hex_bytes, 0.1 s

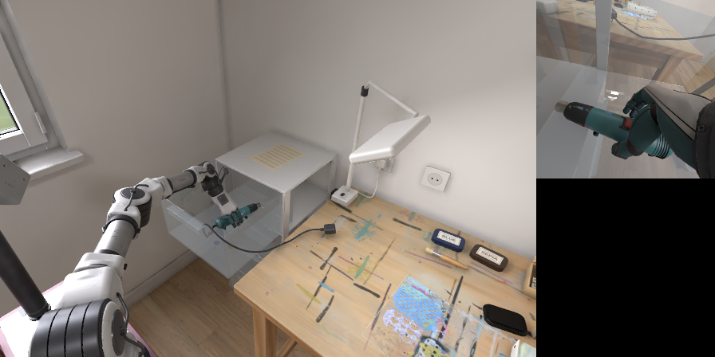R -142 871 1012, 19 94 27, 56 12 -82, 60, tips 15 9 124, 21 84 126, 4 84 125, -13 85 122. Camera 902, 0 56 83, 100 0 0

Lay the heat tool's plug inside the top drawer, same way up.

8037DF72080D7D77A15FD800800800800800800800800800800800800
